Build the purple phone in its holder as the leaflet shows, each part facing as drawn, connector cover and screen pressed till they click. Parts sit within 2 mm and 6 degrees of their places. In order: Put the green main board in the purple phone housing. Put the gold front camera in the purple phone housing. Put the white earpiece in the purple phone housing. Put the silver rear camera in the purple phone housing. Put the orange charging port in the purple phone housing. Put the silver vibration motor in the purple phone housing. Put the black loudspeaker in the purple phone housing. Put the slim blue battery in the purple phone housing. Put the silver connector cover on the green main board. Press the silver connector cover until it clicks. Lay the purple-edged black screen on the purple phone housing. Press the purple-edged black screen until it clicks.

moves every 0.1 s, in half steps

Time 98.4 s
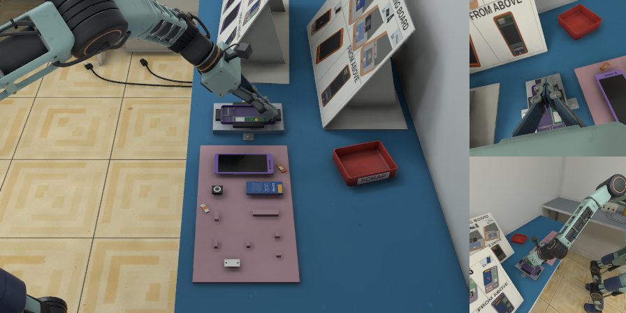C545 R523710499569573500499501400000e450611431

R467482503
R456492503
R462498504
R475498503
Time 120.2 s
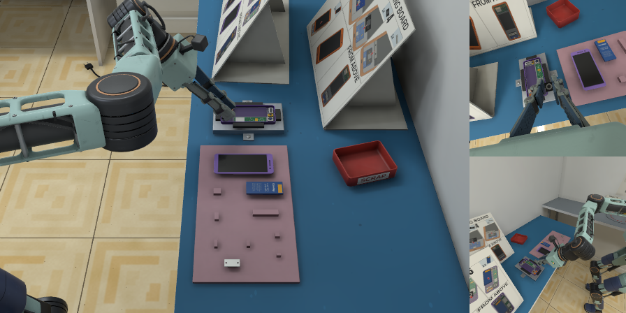C545 R500703495565576499499499400019e463636409

R505530544e488532536
R503528525e494520519
R502522511
hold
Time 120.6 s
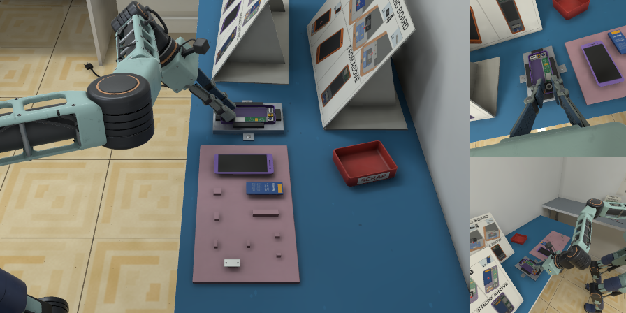C545 R500709500566576499499500400019e461641415

hold
R500502498
hold
hold
hold
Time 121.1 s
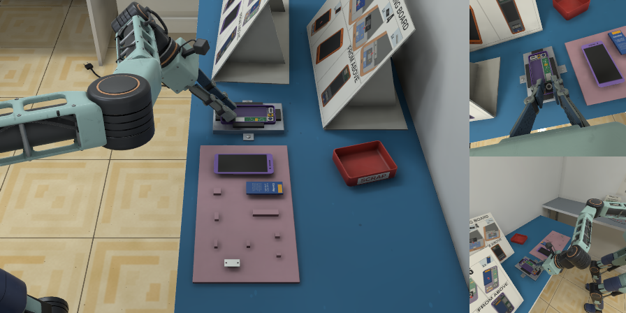C545 R501709500566575500500500400019e461641414

R500500500500500500506
hold
hold
hold
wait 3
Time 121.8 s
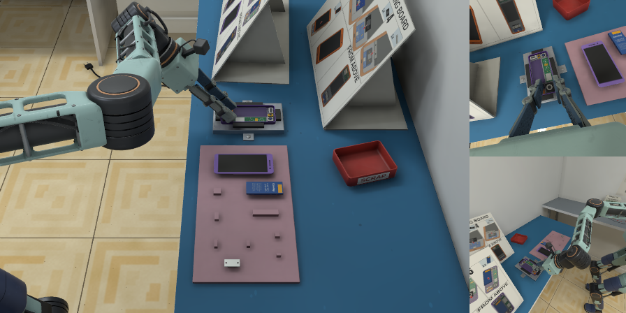C545 R501709500566575500500500400025e461641414

hold
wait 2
R503486496500500500515
R505474487
R512468464e512480464
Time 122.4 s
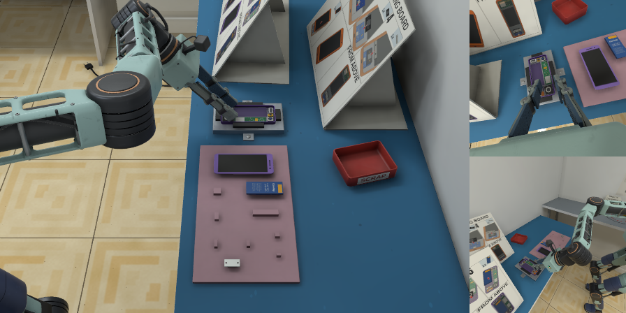C545 R501705497566575500500500400037e462639413

R520472441e517482438
R529478420500500498500e517486420
R530486412e514490411
R529498408
